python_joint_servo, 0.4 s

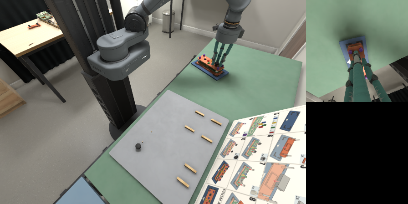R joints -79 48 45 80 -17 64 1, 466 384 74, 0 1 -100, 22 -98 0, 31. Torso joints 719. Base. Camera 605 -362 572, -41 47 -78, 79 61 -5
arm.servo_j([-1.381, 0.835, 0.789, 1.391, -0.300, 1.120, 0.022])
arm.gripper.move(0.031)
torso.move(0.719)
base.move(0.000, 0.000, 0.000)

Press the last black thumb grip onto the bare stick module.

arm.servo_j([-1.377, 0.864, 0.712, 1.441, -0.311, 1.154, 0.017])
arm.gripper.move(0.040)
